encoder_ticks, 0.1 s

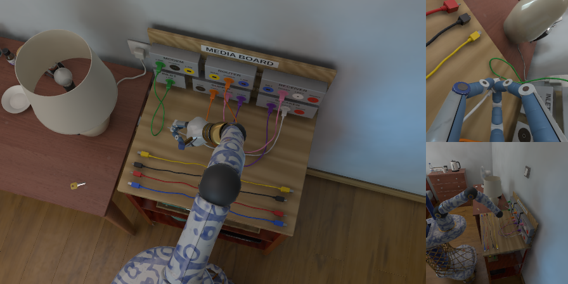R joints 19 54 9 92 -118 -52 106, 609 83 853, 21 76 -62, 93 5 38, 5, tips 0 -14 146, 4 2 141, -12 7 146. Torso joints 523. Base. Camera 92 -105 2248, 33 4 -94, 12 -99 0
2261,2662,2153,3093,701,1451,3259,5,0,-14,146,4,2,141,-12,7,146,523,0,0,2048

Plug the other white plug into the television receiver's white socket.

2298,2629,2144,3171,665,1398,3188,0,0,-2,140,0,-1,139,1,-6,137,523,0,0,2048
